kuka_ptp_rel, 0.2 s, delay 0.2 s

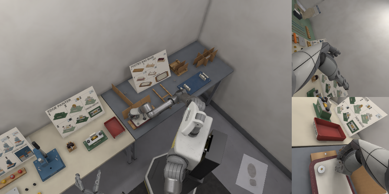R joints 18 43 -51 120 12 -69 51, 531 -183 45, 0 -2 -100, 96 27 0, 23, tips 15 30 134, 26 69 135, 7 70 136, -11 46 60. L joints -20 56 29 134 64 -18 103, 508 451 488, 56 -81 17, -82 -57 2, 104, tips 9 10 133, 25 -112 135, 7 -113 135, -11 -113 131. Torso joints 807. Base. Camera 146 596 1735, 19 -51 -84, -91 -41 4

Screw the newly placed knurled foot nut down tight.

R: PTP_REL {A1 11.82, A2 4.90, A3 -9.65, A4 -3.27, A5 25.29, A6 9.11, A7 -28.98}
R: GRIP(25.2)
R: SET_ring({ring_x 0.1, ring_y -0.4, ring_z 3.0})
L: PTP_REL {A1 -0.09, A2 0.03, A3 0.06, A4 0.01, A5 0.08, A6 0.06, A7 -0.03}
